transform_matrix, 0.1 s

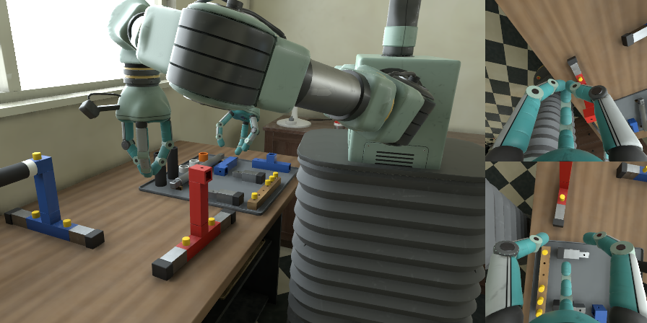R 410 -94 993, 10 54 -84, 86 -47 -19, 62, tips 0 -39 146, 34 19 147, -33 19 147. L 456 314 1059, 0 0 -100, 99 -14 0, 0, tips 0 6 146, 7 -5 147, -7 -5 146. Base. Camera 132 866 1280, 24 -92 -32, -96 -26 2
right matrix: 0.496 0.862 0.104 0.410 0.702 -0.468 0.537 -0.094 0.512 -0.193 -0.837 0.993; gripper: 0.062; thumb: 0.000 -0.039 0.146; index: 0.034 0.019 0.147; middle: -0.033 0.019 0.147
left matrix: 0.141 0.990 0.001 0.456 0.990 -0.141 -0.001 0.314 -0.001 0.001 -1.000 1.059; gripper: 0.000; thumb: 0.000 0.006 0.146; index: 0.007 -0.005 0.147; middle: -0.007 -0.005 0.146
base: 0.000 0.000 0.000

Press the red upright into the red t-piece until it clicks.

right matrix: 0.672 0.738 0.061 0.401 0.686 -0.651 0.324 -0.173 0.278 -0.176 -0.944 1.001
left matrix: 0.141 0.990 0.001 0.445 0.990 -0.141 -0.006 0.241 -0.006 0.001 -1.000 1.057; thumb: 0.000 0.004 0.144; index: 0.002 -0.002 0.144; middle: -0.003 -0.002 0.144
